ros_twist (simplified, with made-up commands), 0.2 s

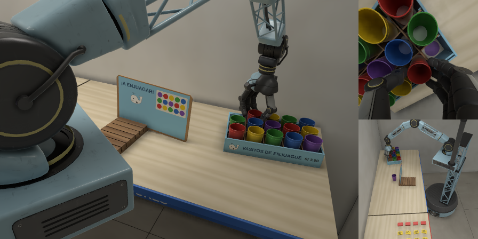R 876 205 93, 1 3 -100, 6 100 3, 52, tips 0 -36 176, 30 31 177, 0 39 178, -30 31 177. Base. Camera 47 -386 584, 53 70 -49, 82 -58 5

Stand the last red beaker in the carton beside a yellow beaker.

twist: {linear: {x: -0.002, y: 0.000, z: -0.013}, angular: {x: 0.00, y: 0.00, z: 0.00}}
gripper: {position: 0.037}
thumb: {thumb_x: 0.000, thumb_y: 0.000, thumb_z: 0.000}
index: {index_x: 0.000, index_y: 0.000, index_z: 0.000}
middle: {middle_x: 0.000, middle_y: 0.000, middle_z: 0.000}
ring: {ring_x: 0.000, ring_y: 0.000, ring_z: 0.000}
cmd_vel: {linear: {x: 0.000, y: 0.000}, angular: {z: 0.00}}
